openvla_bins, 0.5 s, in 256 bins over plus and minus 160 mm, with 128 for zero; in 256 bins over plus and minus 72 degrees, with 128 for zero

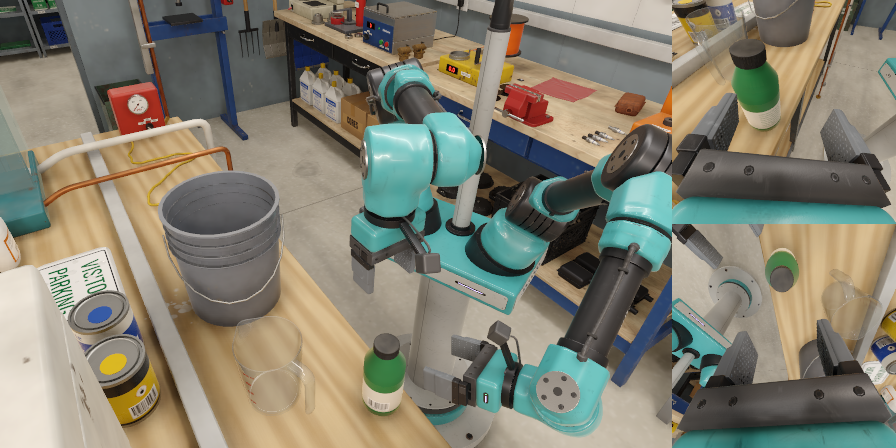R 73 69 696, 0 80 60, -83 34 -45, 68. L 183 231 776, -79 -13 60, 61 -32 73, 94. Camera 783, 0 -80 -60

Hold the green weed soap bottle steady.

133 136 123 127 133 131 184 121 168 140 147 110 115 255
